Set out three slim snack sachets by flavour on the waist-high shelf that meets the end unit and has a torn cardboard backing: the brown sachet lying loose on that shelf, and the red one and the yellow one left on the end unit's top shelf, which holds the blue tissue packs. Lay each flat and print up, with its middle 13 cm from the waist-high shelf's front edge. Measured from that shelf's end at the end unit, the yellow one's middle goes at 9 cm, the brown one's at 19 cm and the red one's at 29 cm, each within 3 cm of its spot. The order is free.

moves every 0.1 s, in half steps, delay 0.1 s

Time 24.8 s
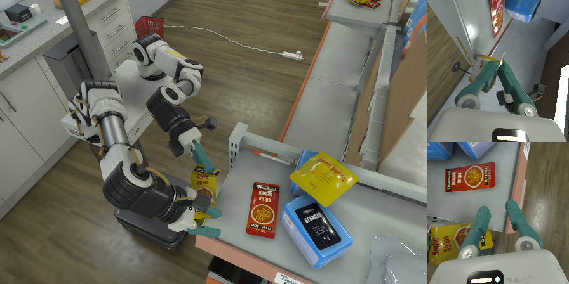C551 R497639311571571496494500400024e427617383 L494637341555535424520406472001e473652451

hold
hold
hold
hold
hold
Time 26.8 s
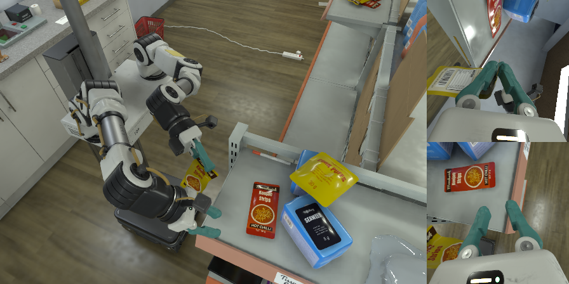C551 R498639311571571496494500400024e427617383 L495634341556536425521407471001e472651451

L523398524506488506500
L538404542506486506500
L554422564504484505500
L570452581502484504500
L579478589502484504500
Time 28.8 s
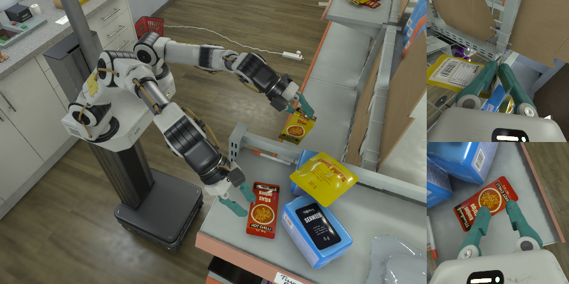C551 R515642322559571461444501417024e435611404 L561645387576545453538411477001e492653476

R523502519497524501500 L514614497
R512500512 L511614497498498499500
R503498507500506500500 L509616494
L510614495
L510614495501500498500e488554493
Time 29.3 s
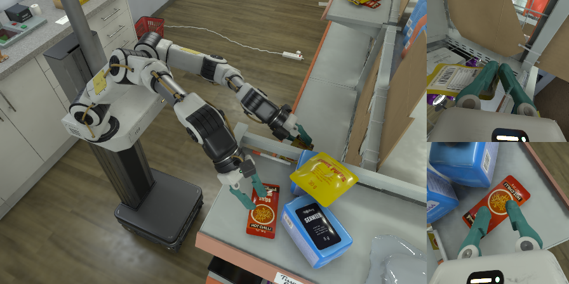C551 R519643325552571452433500426024e440613409 L566673386577544454538410478001e494668479

L512614496501498498500e481556486
L510614495e477552481
L508604495498498499500
L506594499
L500582500
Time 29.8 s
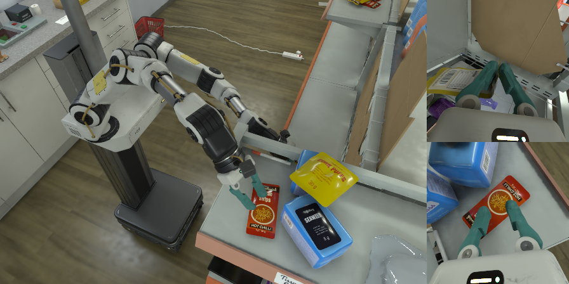C551 R519643325552571452433500426024e440614409 L569700384578543455538410479001e490680476

L492574505
L483568508502498501500
L477566511502496504500
L469560512503496507500
L464558513504498509500
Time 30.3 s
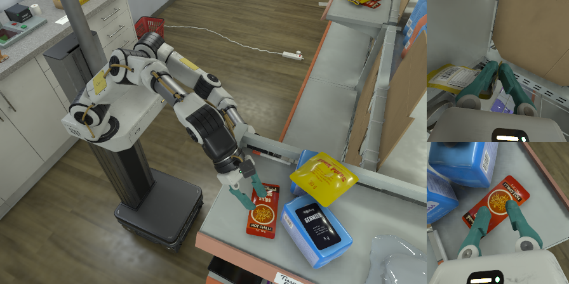C551 R519643325552571452433500426024e440614409 L567717385579544457539410479001e486687475

L460558515505498510500
L460558515505498510500e500510514
L466548514505498508500e505500510
L474536512505500508520e505498508
L484518507
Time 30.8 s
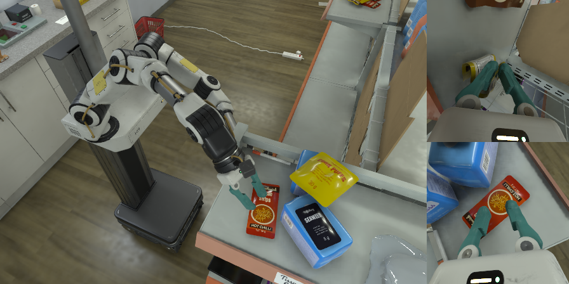C551 R519643325552571452433500426024e440614409 L557732388576551460546414476001e486692479

hold
hold
hold
hold
L498502503501500503500
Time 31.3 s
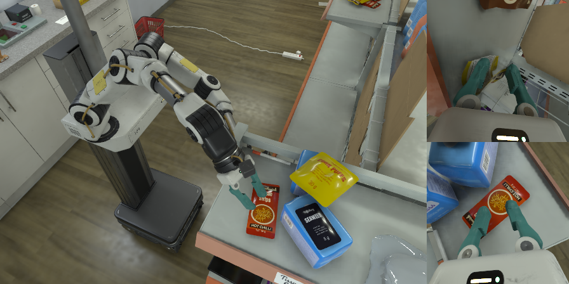C551 R519643325552571452433500426024e440614409 L556733388575553460547415475026e486692480

L497504505508500514500
L493504507515500526500
L485504509518500535500
L475504513519500538500
L456498522519500538500
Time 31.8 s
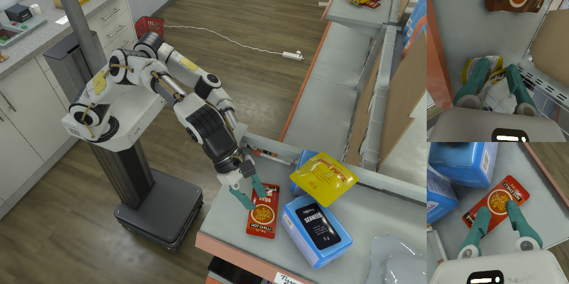C551 R519643325552571452433500426024e440614409 L555734389564568466561427468025e487689478

L443490528518500532500
L455488524511500521500
L478492512505500510500
hold
hold
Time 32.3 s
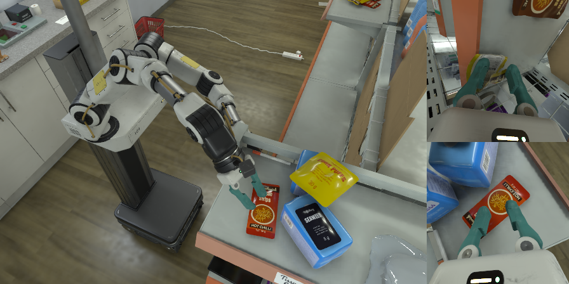C551 R519643325552571452433500426024e440614409 L546733393550582473572443462026e489687480

hold
hold
L497498498
L496498495
L495496492
L495496492
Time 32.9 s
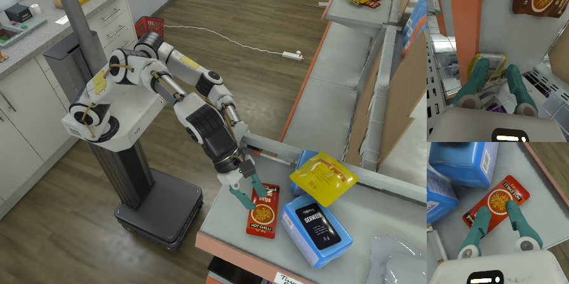C551 R519643325552571452433500426024e440614409 L546733392550582473573443462026e488686479

hold
L498498499
hold
hold
hold
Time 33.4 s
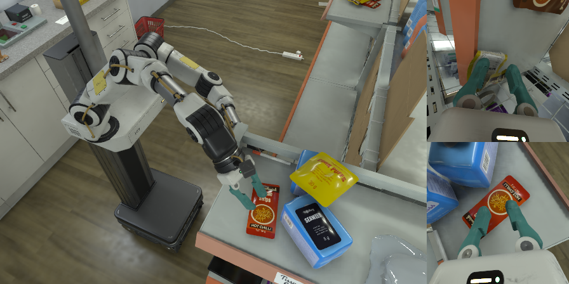C551 R519643325552571452433500426024e440614409 L546733391550582473573443462026e488686477

L498498503500500500490
L498498503500500500490
L498498503500500500490
hold
L497496501500500500492
L497496501500500500492
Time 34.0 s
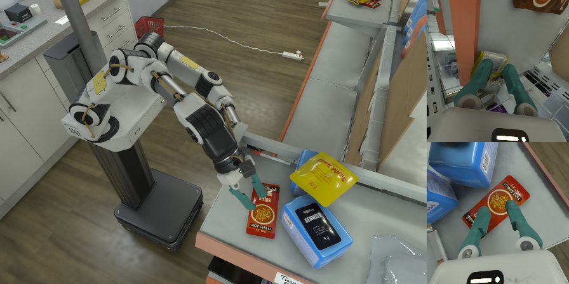C551 R519643325552571452433500426024e440614409 L546733391550582473573443462016e488686477

L499498502500500500492
L498498503
L498498503498500499495
hold
L498498503500500500500
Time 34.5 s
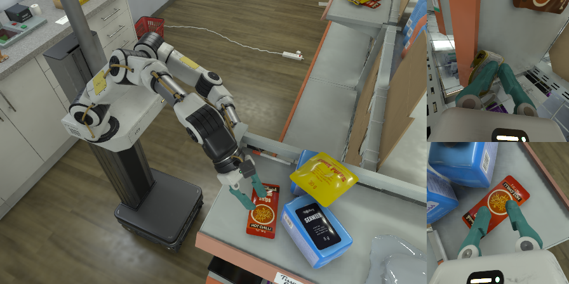C551 R519643325552571452433500426024e440614409 L546733391550582473573443462001e488686477

hold
hold
hold
hold
hold
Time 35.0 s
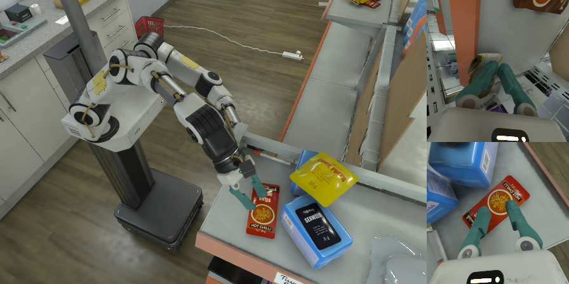C551 R519643325552571452433500426024e440614409 L546733391550582473573443462001e488686477

hold
hold
L507478497495500492500
L516458493492500486500
L527438491489500479500
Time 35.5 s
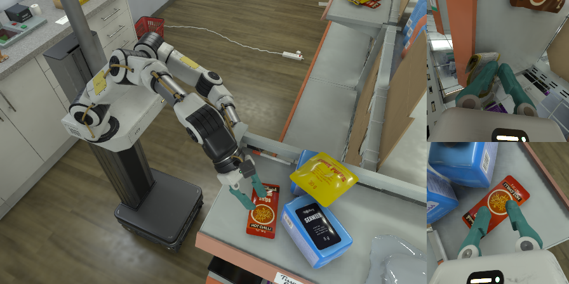C551 R519643325552571452433500426024e440614409 L547731390553580472571440463001e488686478

L533432492487500475500
L541428495485500472500
L547430496482502468500
L548434499482502468500
L549438500482502468500
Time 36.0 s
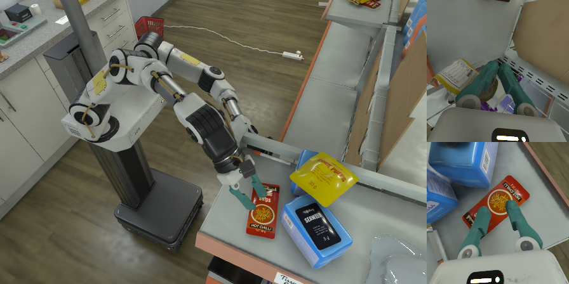C551 R519643325552571452433500426024e440614409 L556715388568563463556423470001e491682480

L540446499486502473500
L529460502489500479500
L515476502493500489500
hold
hold
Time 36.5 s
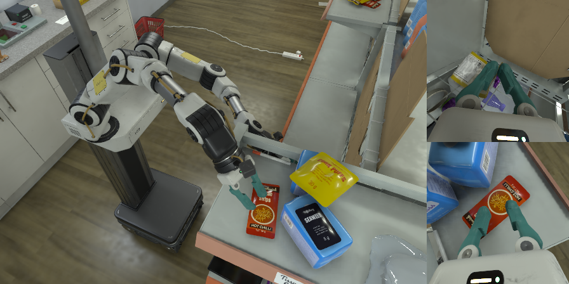C551 R519643325552571452433500426024e440614409 L564705388577547457541412477001e492681482

hold
hold
hold
hold
hold
